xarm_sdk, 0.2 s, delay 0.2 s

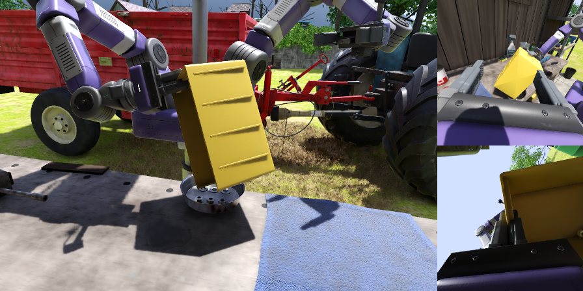R 385 113 285, -21 93 30, 32 36 -88, 7. L 240 403 370, 72 -69 -7, -70 -71 -9, 94. Camera 910 291 355, -91 -20 -37, -23 97 3
right.set_servo_cartesian([384.7, 113.4, 285.4, -70.8, -22.0, 5.1])
right.set_gripper_position(65)
left.set_servo_cartesian([240.2, 403.4, 370.3, -127.3, -83.4, -96.8])
left.set_gripper_position(850)

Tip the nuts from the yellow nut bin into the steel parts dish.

right.set_servo_cartesian([409.9, 81.9, 273.9, -62.1, -16.4, 2.5])
right.set_gripper_position(0)
left.set_servo_cartesian([239.9, 403.3, 370.3, -127.1, -83.4, -97.0])
